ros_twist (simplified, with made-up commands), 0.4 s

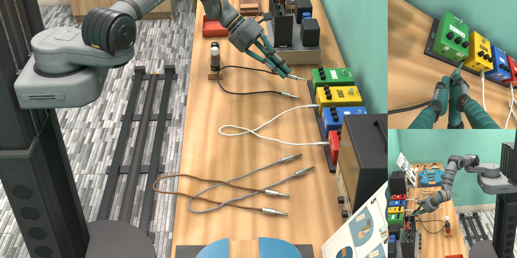R 669 217 72, 70 -36 -62, 54 -29 79, 9. Base. Camera 497 -1173 884, -7 80 -59, 100 4 -6

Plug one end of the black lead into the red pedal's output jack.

twist: {linear: {x: -0.007, y: -0.217, z: 0.004}, angular: {x: -0.01, y: 0.00, z: 0.27}}
gripper: {position: 0.000}
cmd_vel: {linear: {x: 0.000, y: 0.000}, angular: {z: 0.000}}
